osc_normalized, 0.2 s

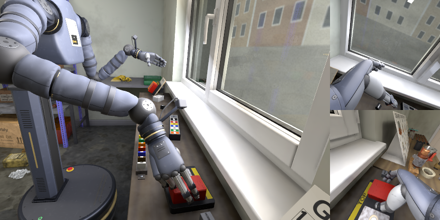R 553 -572 52, 47 5 -88, 9 -100 0, 67, tips 16 5 124, 24 87 126, 7 87 125, -10 40 59, -22 41 53. L 526 211 294, 45 -74 -50, -88 -46 -11, 96, tips 15 12 123, 21 -106 124, 4 -106 125, -13 -107 122, -28 -104 102. Camera 441 -927 376, 12 94 -32, 99 -11 5

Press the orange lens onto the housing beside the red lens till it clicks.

[0.000, 0.000, 0.080, 0.000, 0.000, 0.000, -0.42, -0.003, -0.001, 0.000, -0.002, 0.008, 0.001, -0.007, 0.008, 0.000, 0.000, 0.002, 0.008, 0.002, -0.008, 0.011, 0.000, 0.000, 0.000, 0.000, 0.000, 0.000, -1.00, 0.000, 0.000, 0.000, 0.000, 0.000, 0.000, 0.000, 0.000, 0.000, 0.000, 0.000, 0.000, 0.000, 0.000, 0.000]
